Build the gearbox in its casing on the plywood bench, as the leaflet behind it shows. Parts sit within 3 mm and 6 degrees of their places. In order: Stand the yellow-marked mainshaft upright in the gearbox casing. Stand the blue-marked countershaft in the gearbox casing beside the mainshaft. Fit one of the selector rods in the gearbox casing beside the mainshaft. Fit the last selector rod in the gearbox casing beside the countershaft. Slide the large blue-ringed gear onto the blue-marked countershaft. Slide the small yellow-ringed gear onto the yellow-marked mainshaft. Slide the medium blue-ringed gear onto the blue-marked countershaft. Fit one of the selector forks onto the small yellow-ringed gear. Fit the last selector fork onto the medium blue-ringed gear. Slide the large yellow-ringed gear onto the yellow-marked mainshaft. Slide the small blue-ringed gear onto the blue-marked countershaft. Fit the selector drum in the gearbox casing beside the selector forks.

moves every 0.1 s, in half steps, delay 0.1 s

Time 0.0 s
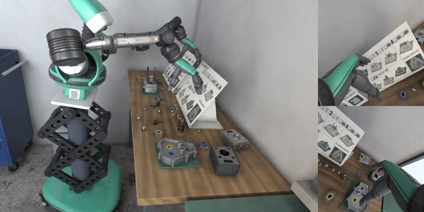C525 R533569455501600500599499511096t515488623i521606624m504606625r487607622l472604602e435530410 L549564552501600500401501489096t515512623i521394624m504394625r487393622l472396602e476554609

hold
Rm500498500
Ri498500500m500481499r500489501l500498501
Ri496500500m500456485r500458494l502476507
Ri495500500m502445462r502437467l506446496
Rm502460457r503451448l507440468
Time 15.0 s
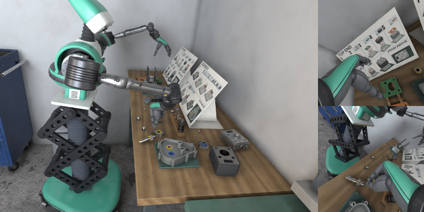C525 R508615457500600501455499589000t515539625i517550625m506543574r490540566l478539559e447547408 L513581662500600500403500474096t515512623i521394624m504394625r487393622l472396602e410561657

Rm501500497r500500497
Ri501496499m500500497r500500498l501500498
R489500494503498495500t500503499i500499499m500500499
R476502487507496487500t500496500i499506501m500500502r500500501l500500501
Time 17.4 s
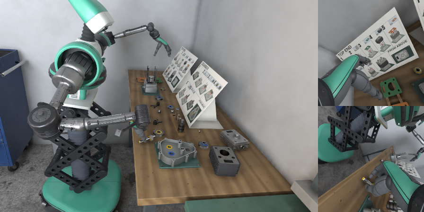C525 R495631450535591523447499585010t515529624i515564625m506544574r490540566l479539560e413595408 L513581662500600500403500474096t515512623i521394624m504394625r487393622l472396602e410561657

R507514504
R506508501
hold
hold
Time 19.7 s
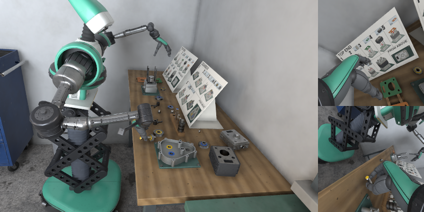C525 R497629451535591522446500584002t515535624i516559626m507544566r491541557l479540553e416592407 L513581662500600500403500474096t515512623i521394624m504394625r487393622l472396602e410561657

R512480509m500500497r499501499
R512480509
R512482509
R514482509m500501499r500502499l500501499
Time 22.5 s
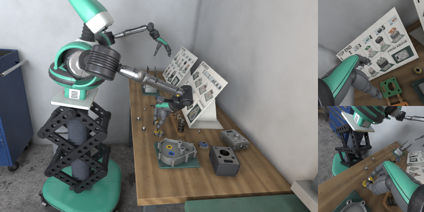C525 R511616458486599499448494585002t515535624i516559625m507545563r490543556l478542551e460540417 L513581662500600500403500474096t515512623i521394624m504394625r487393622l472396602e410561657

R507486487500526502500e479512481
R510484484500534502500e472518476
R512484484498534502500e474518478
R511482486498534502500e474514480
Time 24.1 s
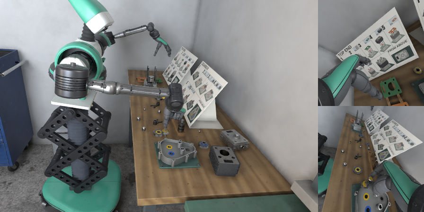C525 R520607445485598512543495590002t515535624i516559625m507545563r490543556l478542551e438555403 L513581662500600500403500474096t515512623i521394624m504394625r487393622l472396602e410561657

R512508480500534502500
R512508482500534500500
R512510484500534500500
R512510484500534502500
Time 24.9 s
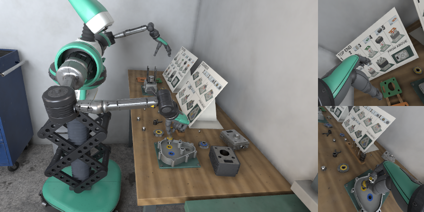C525 R525611438490598520581496558002t515535624i516559625m507545563r490543556l478542551e429574402 L513581662500600500403500474096t515512623i521394624m504394625r487393622l472396602e410561657

hold
hold
hold
R498506500
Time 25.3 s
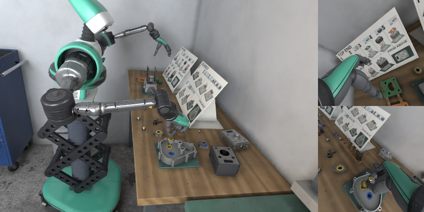C525 R526611437491598520583496556002t515535624i516559625m507545563r490543556l478542551e429575402 L513581662500600500403500474096t515512623i521394624m504394625r487393622l472396602e410561657

R496514499
R496518499
R498516500
R500518500
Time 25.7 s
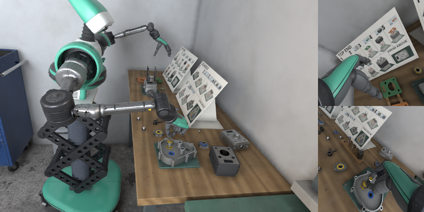C525 R525615437491598520583496556002t515535624i516559625m507545563r490543556l478542551e428577402 L513581662500600500403500474096t515512623i521394624m504394625r487393622l472396602e410561657

R500518500
R500516500
R500512500
hold
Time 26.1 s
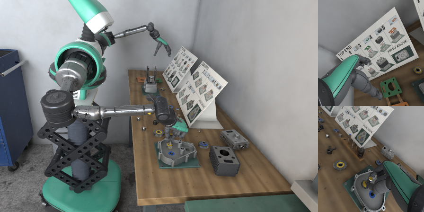C525 R525618437491598520583496556002t515535624i516559625m507545563r490543556l478542551e428577402 L513581662500600500403500474096t515512623i521394624m504394625r487393622l472396602e410561657

hold
hold
R500502500502500500500t500506498i501493498
Rt500499500i500499500
Ri500501500
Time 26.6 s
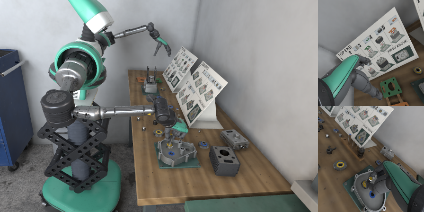C525 R525618437491597521583496556003t515534624i516559626m507545563r490543556l478542551e428577402 L513581662500600500403500474096t515512623i521394624m504394625r487393622l472396602e410561657

Rt500499500i500502500
Rt500499500i500502500
Rt500498500
hold
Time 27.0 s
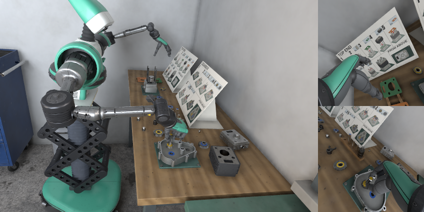C525 R525619437491597521583496556006t515532624i516561626m507545563r490543556l478542551e428577402 L513581662500600500403500474096t515512623i521394624m504394625r487393622l472396602e410561657

Ri499501500m500500501
R500488500m500500502r500499502l500499501
R500468500i500501500m500499507r500498506l500498505
R501448504498500500500t500497500i500503500m500499504r500499504l500498504
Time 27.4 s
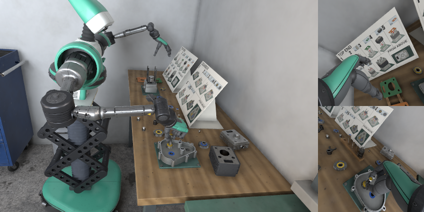C525 R525614437491597521583496556007t515531624i515563626m507544567r490541560l478540554e428577402 L513581662500600500403500474096t515512623i521394624m504394625r487393622l472396602e410561657

R501436513496500499500m500499507r500497504l501499506
R506438540495500497500m499500505r500498504
R513454576493498496500m499500505l501500504
R518472602491498496500
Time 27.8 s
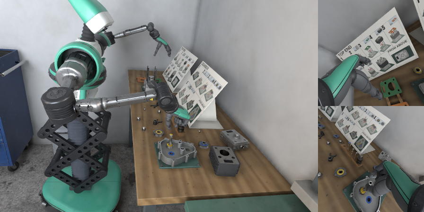C525 R527603448493599516582497557011t515529624i515565626m506544573r490539564l479539559e431570402 L513581662500600500403500474096t515512623i521394624m504394625r487393622l472396602e410561657

R519484612491500496500r500500502
R519494614493500496500m500500501r500501501e556378524
R517502614493500496500r500501501
R519506616493498494500
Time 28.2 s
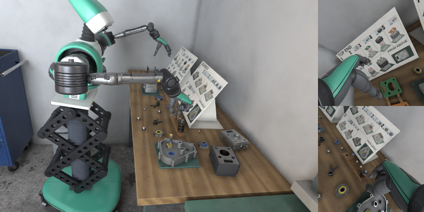C525 R531602469495599509582499557011t515528624i515565626m506543574r490540565l479539559e443545406 L513581662500600500403500474096t515512623i521394624m504394625r487393622l472396602e410561657

R519508616491498494500
R519514614491500494500
R518520610493500494500
R514526591495498495500
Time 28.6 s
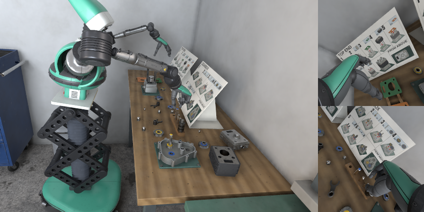C525 R535605493498600503581500558011t515528624i515565626m506543574r490540566l479539560e459527423 L513581662500600500403500474096t515512623i521394624m504394625r487393622l472396602e410561657

R509528563496498497500e546484553
R505522534498500498500e530504525
R503510513
R502500502500500498500
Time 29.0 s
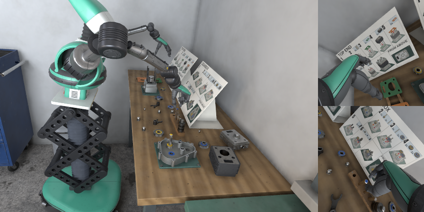C525 R536610502500600501581500559011t515528624i515565626m506543574r490540566l479539560e465525430 L513581662500600500403500474096t515512623i521394624m504394625r487393622l472396602e410560657

hold
hold
R498516500e505514495
R498532500e511524494
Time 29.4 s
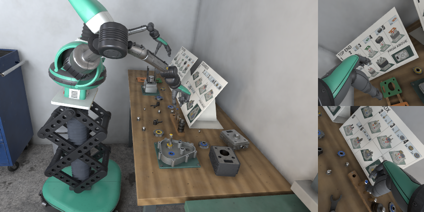C525 R536611502500600500581500559011t515528624i515565626m506543574r490540566l479539560e466526430 L513581662500600500403500474096t515512623i521394624m504394625r487393622l472396602e410560657

R498540500e515524497
R500534500e513522497
R500520500e509516498
Re502508498
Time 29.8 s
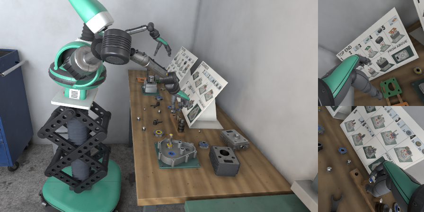C525 R536618502500600501581500559011t515528624i515565626m506543574r490540566l479539560e468530429 L513581662500600500403500474096t515512623i521394624m504394625r487393622l472396602e410560657

R500500500
Rt500502500i500496500
Rt500505500i500493500
hold
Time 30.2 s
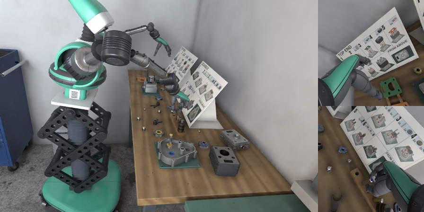C525 R536618502500600501581500559007t515530624i515562626m506543574r490540566l479539560e468531429 L513581662500600500403500474096t515512623i521394624m504394625r487393622l472396602e410561657

Rt500504500i501493499
Rt500504500i501494500
Rt500503499i501495498
Rt501508498i502491497m500500497r500500498l500500498
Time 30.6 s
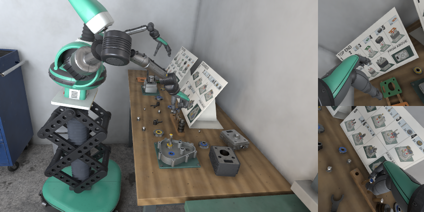C525 R536618502500600501581500559003t515532625i516558627m506544574r490540566l479539560e468531429 L513581662500600500403500474096t515512623i521394624m504394625r487393622l472396602e410561657

Rt501512496i502488495r500500497
R500496500i501489496m500500497l501500497
R500478500t501512496i501488496m500500497r500500497
R500458498m500500497r500500497l501500498
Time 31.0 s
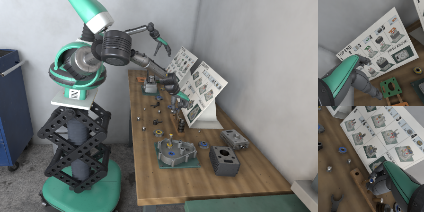C525 R536616502500600501581500559002t515533624i516557626m506544571r490540562l479539557e468530429 L513581662500600500403500474096t515512623i521394624m504394625r487393622l472396602e410561657

R496438489m500500497r500500497l500500498
R495426474
R494422452500498500500t501511497m500500497r500500497l500500498
R490428429
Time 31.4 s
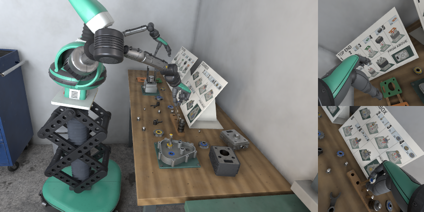C525 R535600494500600501581499559002t515533624i516557626m506544567r491540559l479540554e460529422 L513581662500600500403500474096t515512623i521394624m504394625r487393622l472396602e410561657

R489452408m500500497r500501498l500501498
R487476395
R486490389m500500497r499501499l500501498
R486492389
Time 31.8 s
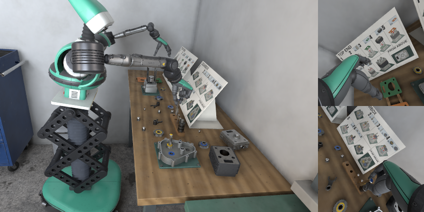C525 R533595475501600501581499559002t515533624i516557626m506544564r490541557l479541552e447540409 L513581662500600500403500474096t515512623i521394624m504394625r487393622l472396602e410561657

R486494389
R486492389498498502500m500501499r500502499l500501499
R487492387
R487494387
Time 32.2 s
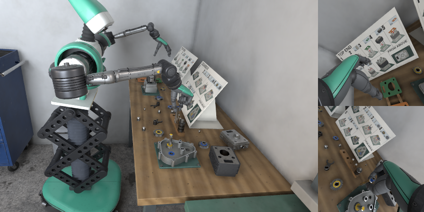C525 R530593449500600501580499560003t515533624i516557626m506545562r490543556l478542551e436557402 L513581662500600500403500474096t515512623i521394624m504394625r487393622l472396602e410561657

R488510391
R488528401e474562499
R492558423e475550501
R493578445498500500500e479538502
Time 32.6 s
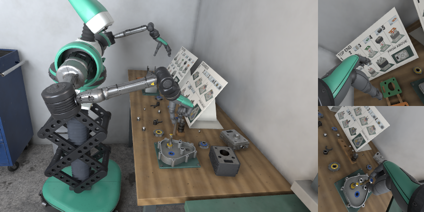C525 R528599432500600501580499560003t515533624i516557626m506545562r490543556l478542551e430571402 L513581662501600500403500474096t515512623i521394624m504394625r487393622l472396602e410560657

R495572464e483532503
R497548477
R501522488
hold
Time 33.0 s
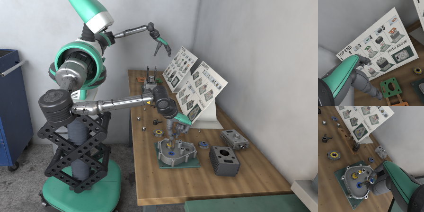C525 R527610426500600500580500560003t515533624i516557626m506545562r490543556l478542551e427576402 L513581662500600500403500474096t515512623i521394624m504394625r487393622l472396602e410560657

hold
hold
hold
hold
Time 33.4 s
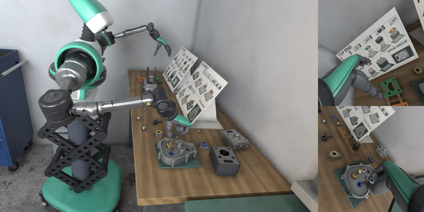C525 R527610426500600500580500560003t515533624i516557626m506545562r490543556l478542551e427576402 L513581662500600500403500474096t515512623i521394624m504394625r487393622l472396602e410560657

R497506504502500502500
R497514505
R499516504502500500500
R500516500
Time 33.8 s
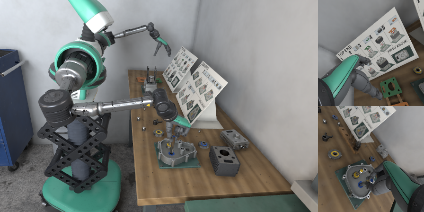C525 R527613427499600501580500560003t515533624i516557626m506545562r490543556l478542551e427577402 L513581662500600500403500474096t515512623i521394624m504394625r487393622l472396602e410560657

R500518500
R500518500
R500516500
R500512500
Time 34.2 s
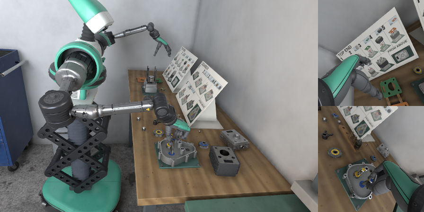C525 R527617427500600501580500560003t515533624i516557626m506545562r490543556l478542551e427578402 L513581662500600500403500474096t515512623i521394624m504394625r487393622l472396602e410560657

R500506500
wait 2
Rt501506498i501494498
Rt500499500i500499500
Ri500501500
Rt500499500i500502500
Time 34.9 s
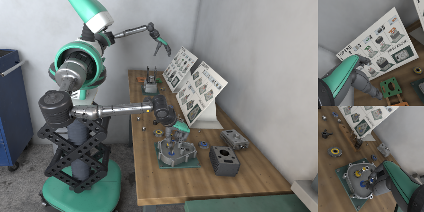C525 R527617427500600501580500560005t515532624i516558626m506545562r490543556l478542551e427578402 L513581662500600500403500474096t515512623i521394624m504394625r487393622l472396602e410560657

Rt500498500i500502500
Rt500498500i499503500
Rt500498500
Rt500501500i499503500m500499505r500500503l500498504
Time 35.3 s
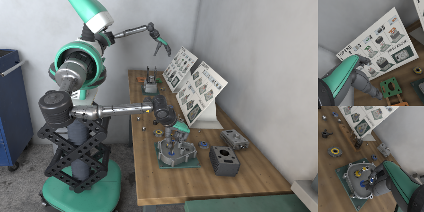C525 R527618427500600501580500560009t515530624i515561626m506545562r490543556l478542551e427578402 L513581662500600500403500474096t515512623i521394624m504394625r487393622l472396602e410560657

Rm500499504r500499504l500499503
Rm500499507r500498507l501498505
R500488500i500500499
R500468500m500500504r500501503l500500502
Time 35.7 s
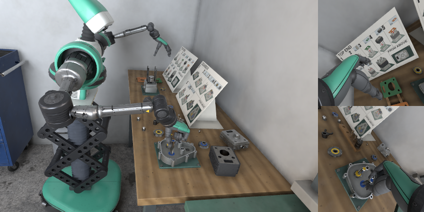C525 R527617427500600501580500560007t515531624i515563626m506544569r490541563l479539556e427578402 L513581662500600500403500474096t515512623i521394624m504394625r487393622l472396602e410560657

R501450506t500499500i500501500m500500502r500500502l500500502
R503438517i500501500m500500502r500500502
R504446519m500500502l500500502
R501472513m500500502r500499501
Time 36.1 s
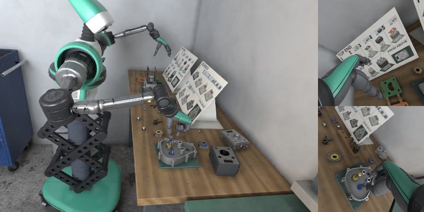C525 R528606429500600501580499560009t515530624i515564625m506543572r490541565l478539558e429574402 L513581662500600500403500474096t515512623i521394624m504394625r487393622l472396602e410560657

Rm500500502r500499501l501500501
hold
Rl501500501
hold
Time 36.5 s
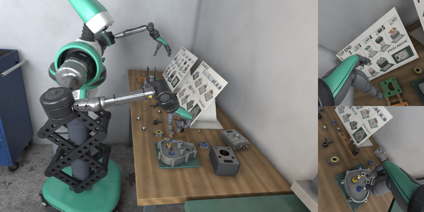C525 R528605430500600501580500560009t515530624i515564625m507543574r490540566l479539559e429574402 L513581662500600500403500474096t515512623i521394624m504394625r487393622l472396602e410560657

hold
hold
Re500512502
Re505524505
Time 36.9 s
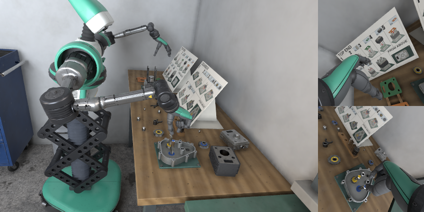C525 R528605430500600501580500560009t515530624i515564625m507543574r490540566l479539559e429575402 L513581662500600500403500474096t515512623i521394624m504394625r487393622l472396602e410560657

Re509532508
Re510538510
Re514542513
Re515544515
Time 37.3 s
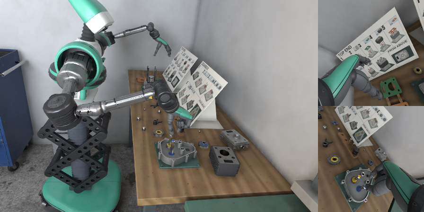C525 R527605430500600501580500560009t515530624i515564625m507543574r490540566l479539559e431583404 L513581662500600500403500474096t515512623i521394624m504394625r487393622l472396602e410561657

Re512532513
hold
hold
R507492546
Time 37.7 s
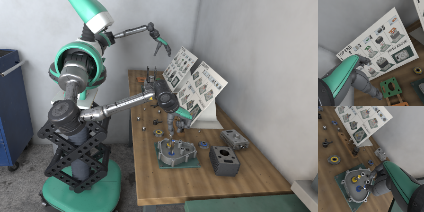C525 R528605430500600501580500560009t515530624i515564625m507543574r490540566l479539559e432587406 L513581662500600500403500474096t515512623i521394624m504394625r487393622l472396602e410561657

R515484593
R519486616498500500500
R519496616
R519504614
